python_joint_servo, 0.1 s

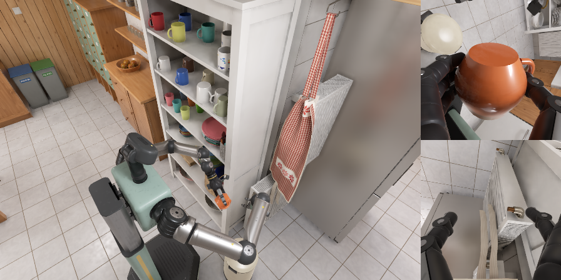R joints 58 55 -59 95 -74 -22 10, 607 -318 845, 33 11 -94, -31 95 0, 98, tips 0 -58 145, 23 101 131, 0 57 147, -23 101 131. L joints 60 18 -65 106 -65 -12 -132, 440 -168 937, -2 -71 -70, -39 -64 67, 83, tips 0 51 144, 23 -41 146, 0 -50 146, -23 -46 147. Torso joints 707. Camera -90 -736 2205, 44 57 -70, 79 -61 -1
right.servo_j([1.018, 0.967, -1.035, 1.651, -1.293, -0.383, 0.178])
right.gripper.move(0.098)
right.move_thumb(0.000, -0.058, 0.145)
right.move_index(0.023, 0.101, 0.131)
right.move_middle(0.000, 0.057, 0.147)
right.move_ring(-0.023, 0.101, 0.131)
left.servo_j([1.052, 0.307, -1.135, 1.844, -1.142, -0.216, -2.305])
left.gripper.move(0.083)
left.move_thumb(0.000, 0.051, 0.144)
left.move_index(0.023, -0.041, 0.146)
left.move_middle(0.000, -0.050, 0.146)
left.move_ring(-0.023, -0.046, 0.147)
torso.move(0.707)

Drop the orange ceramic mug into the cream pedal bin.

right.servo_j([1.033, 0.969, -1.037, 1.655, -1.305, -0.376, 0.188])
right.gripper.move(0.097)
right.move_index(0.023, 0.103, 0.129)
right.move_middle(0.000, 0.057, 0.146)
right.move_ring(-0.023, 0.103, 0.129)
left.servo_j([1.063, 0.308, -1.130, 1.851, -1.151, -0.210, -2.290])
left.gripper.move(0.068)
left.move_thumb(0.000, 0.012, 0.138)
left.move_index(0.023, -0.019, 0.143)
left.move_middle(0.000, -0.027, 0.145)
left.move_ring(-0.023, -0.023, 0.144)
torso.move(0.679)
